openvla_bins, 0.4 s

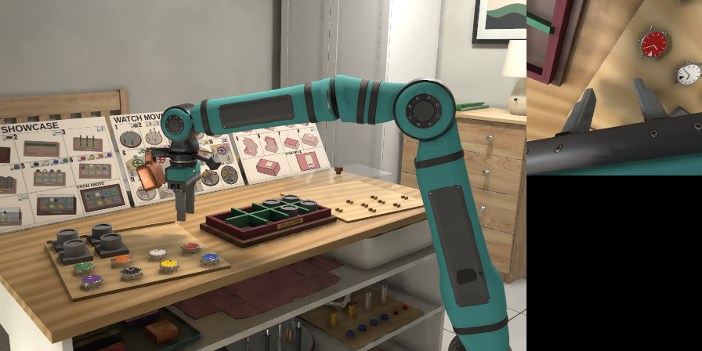R -191 91 1336, 0 97 24, -21 23 -95, 53. Base. Camera 485, 1 -97 -23

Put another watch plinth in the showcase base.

54 136 92 129 135 130 122 128 128 128
